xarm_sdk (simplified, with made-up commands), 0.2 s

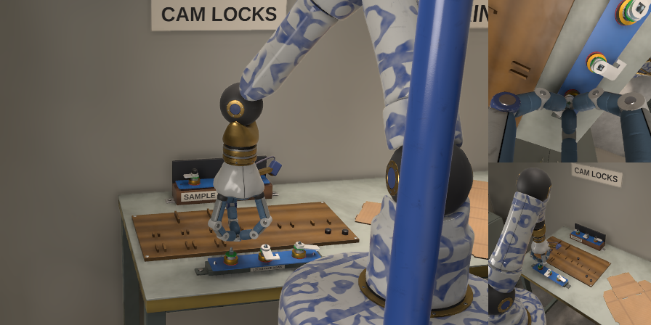R 442 47 50, 0 0 -100, -93 36 0, 10, tips 0 -13 133, 11 6 133, -11 6 133. Base. Camera -553 733 621, 77 -54 -33, -56 -83 3
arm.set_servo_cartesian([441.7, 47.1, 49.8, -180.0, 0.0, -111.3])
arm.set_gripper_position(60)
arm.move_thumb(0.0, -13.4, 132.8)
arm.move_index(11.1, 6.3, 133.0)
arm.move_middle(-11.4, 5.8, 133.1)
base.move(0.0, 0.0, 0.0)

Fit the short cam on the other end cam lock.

arm.set_servo_cartesian([435.5, 60.3, 49.4, -180.1, 0.1, -96.9])
arm.set_gripper_position(0)
arm.move_thumb(0.0, -8.7, 129.1)
arm.move_index(3.3, 1.6, 127.0)
arm.move_middle(-2.9, 2.4, 127.1)
base.move(0.1, 0.1, 0.0)
